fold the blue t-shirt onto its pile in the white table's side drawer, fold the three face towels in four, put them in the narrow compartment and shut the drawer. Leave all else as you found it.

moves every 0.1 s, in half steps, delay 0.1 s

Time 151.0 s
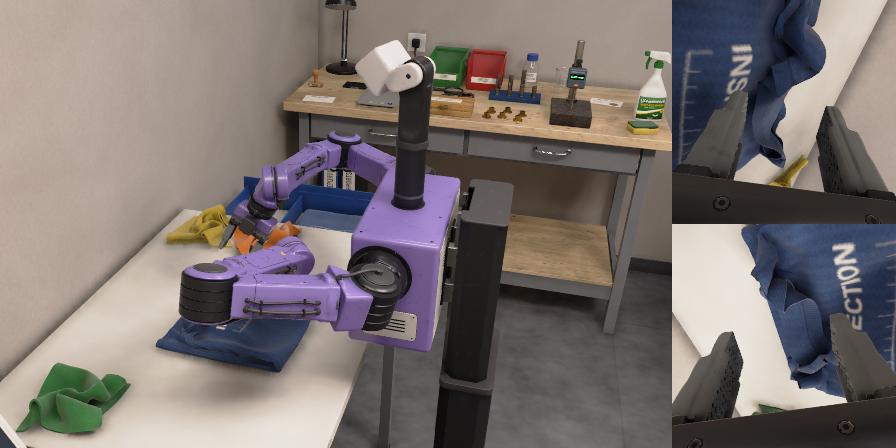C527 R441721627452588501583546468063e507679701 L440730596430565531434425508053e447668506

R493544481502502521500e493536494 L467556519506500508500e490546518
R493544483502504521500 L468556517506500508500e492546514
R487544488 L473548515505500506500e494538513
R480546496501502511500 L474540511e496526507
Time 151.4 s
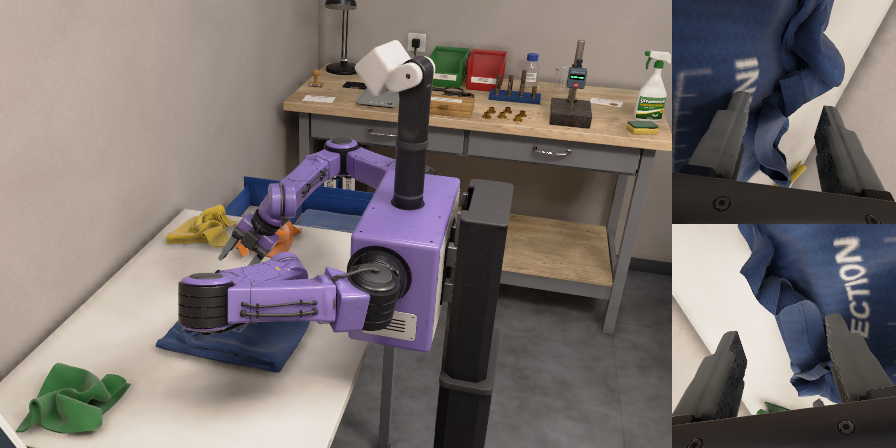C527 R440727625443582503577555467060e506685700 L435739598428561532437423505050e445674508

R474548505 L477530508e498512508
R471546508 L479526506e498510506
R472544508 L477516508
R474538509500500500500 L472510508
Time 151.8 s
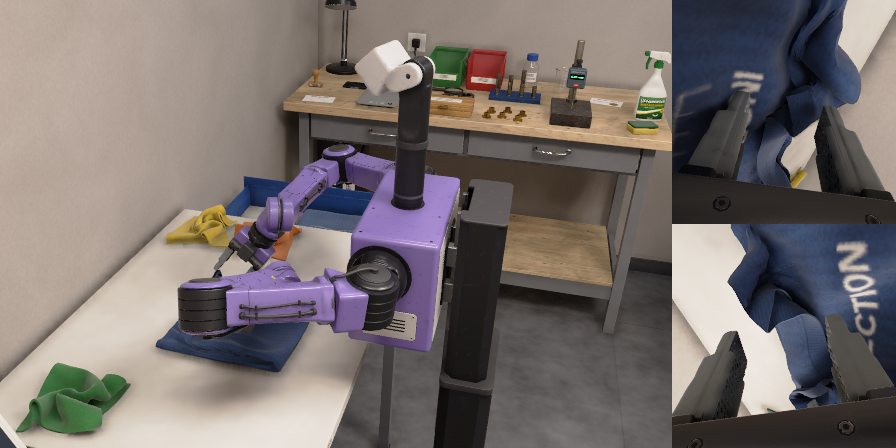C527 R436734625441581503575557467060e505689699 L431743600428561533437422505050e445676509

R477534508 L468502509
R479530506 L466500511
R479530506 L466498511
R482528505 L468498509
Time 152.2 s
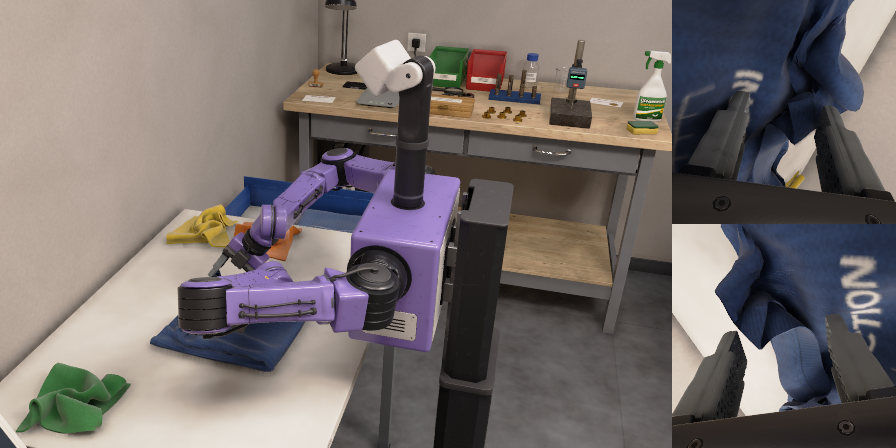C527 R432739626441581503576557467060e505691698 L427743601428561533437423505050e445675510

R486522504 L475498507
hold
hold
hold
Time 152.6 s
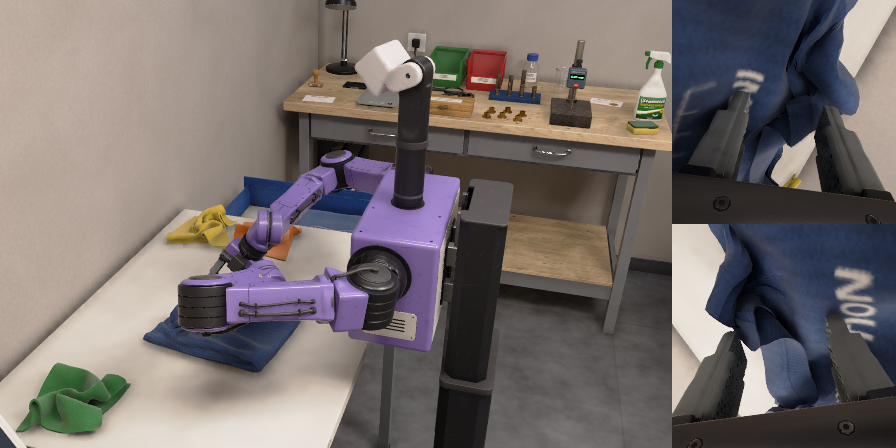C527 R431742627441581503576557467060e505692698 L424743602428561533437423505050e445675510

L500500500
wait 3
R500500500500500500490 L500500500500500500488
R500500500500500500490
R499500502500500500493
hold
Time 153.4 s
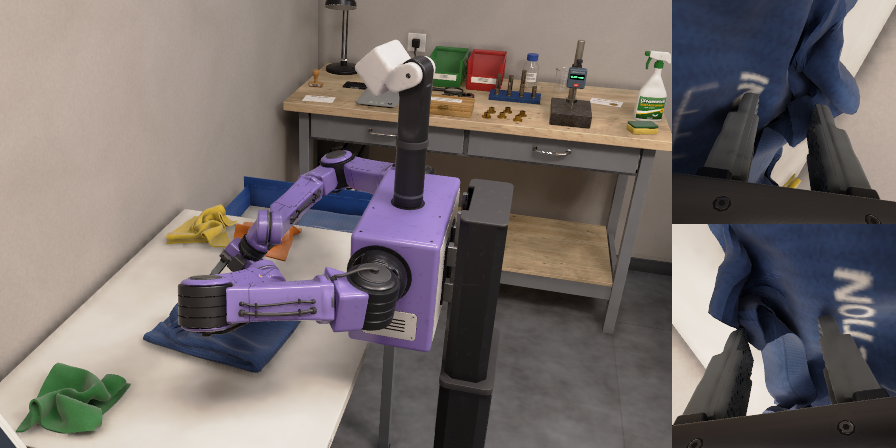C527 R430742627441581503576557467050e505692698 L424743602428561533437423505038e445675510

R500500500500500500490 L500500500500500500487
R500498500500500500490
R500500500500500500497
hold
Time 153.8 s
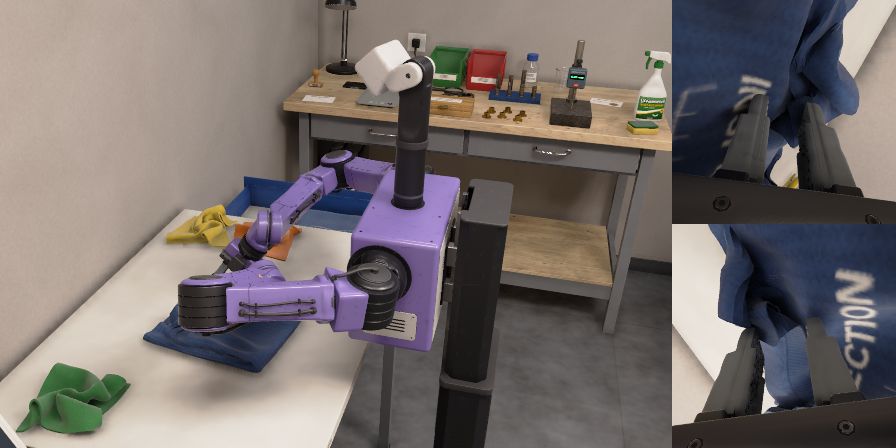C527 R430742627441581503576557467030e505691698 L423743602428561533437423505025e445675510

R500500500500500500485 L500500500500500500488
hold
R500500500500500500492 L500500500500500500487
R500500500500500500492
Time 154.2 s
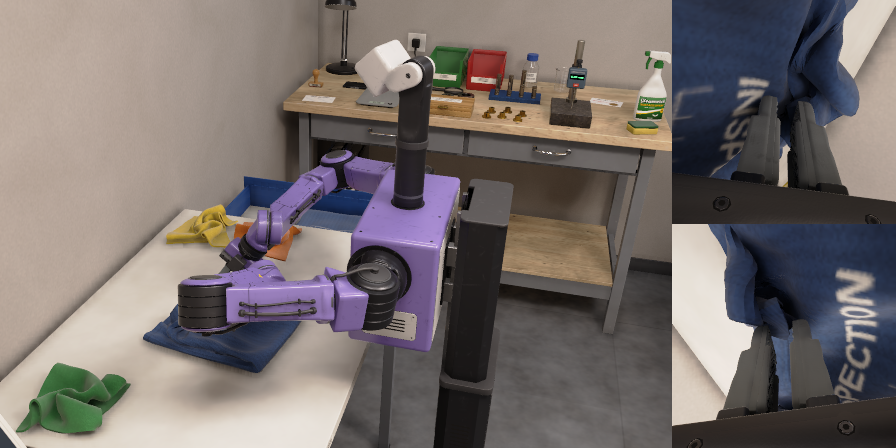C527 R430742627441581503576557467005e505691698 L423743602428561533437423505000e445675510

R500500500500500500495
hold
hold
hold
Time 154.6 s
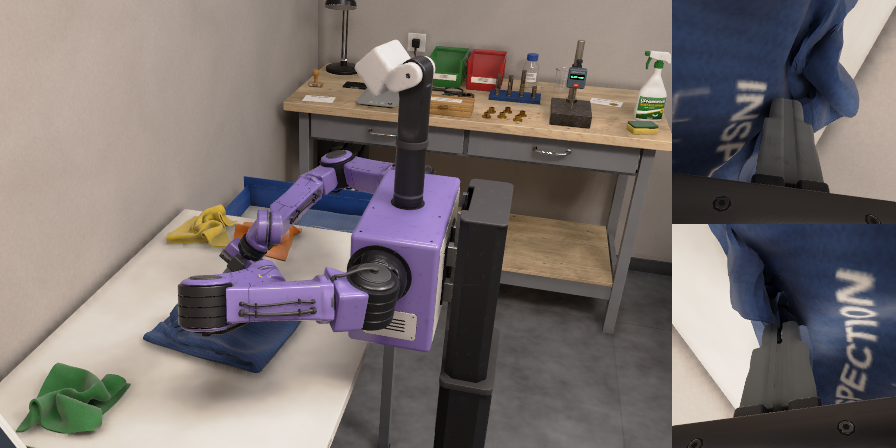C527 R430742627441581503576557467002e505691698 L423743602428561533437423505000e445675510

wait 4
R491490503497498489500e496494499 L491498502497502491500
R483480507494496479500e494488498 L480494502494504479500
R475472513490494470500 L472490504492504471500
R473468515489494466500 L467486505491506466500
R473466515488494465500 L469484507490506464500e505472489
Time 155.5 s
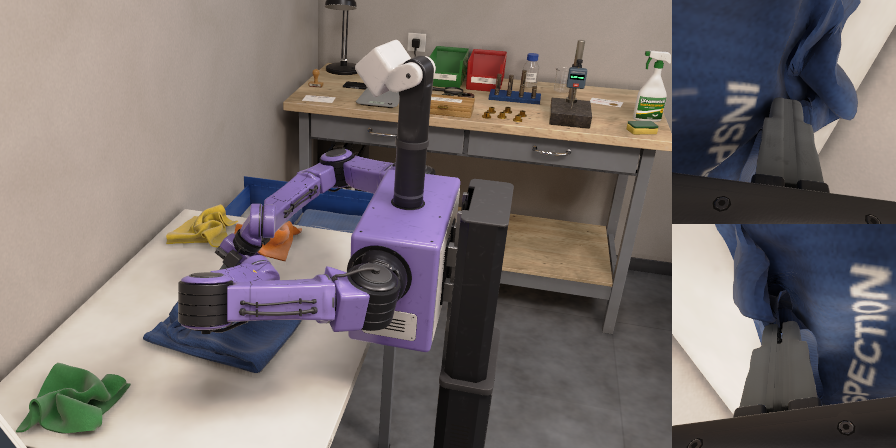C527 R428740628449586500581548467002e503689697 L421742602434569532430429508000e446671508

R473468513488494463500 L467486507490506464500
R475482515489494461500 L467492507488506463500
R475498515491492460500 L465498506486508462500
R474512517491492460500e463498464 L462502507485508460500
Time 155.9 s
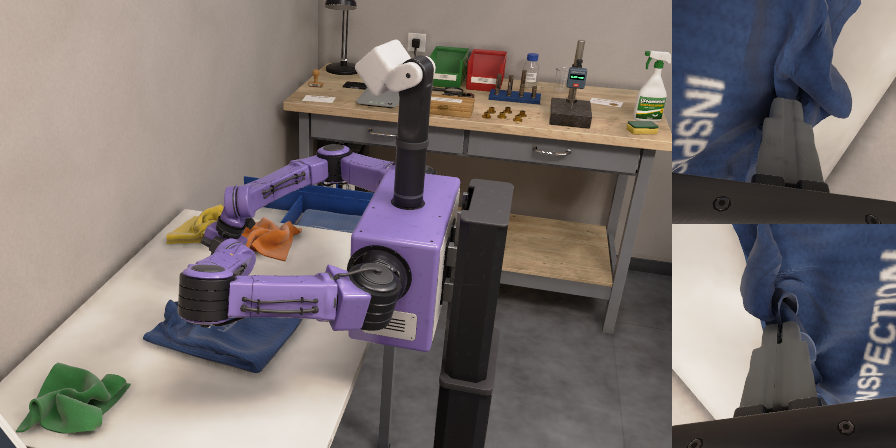C527 R424736630467594493590529468002e499685694 L416741603450581529418444514000e446668508

R472518517492492458500e459502456 L462506507485508460500
R472520517492494458500e460506453 L462508507485506460500
R475520515492494458500e456506445 L463508506485506460500
R481524513491494462500 L465510506484506462500
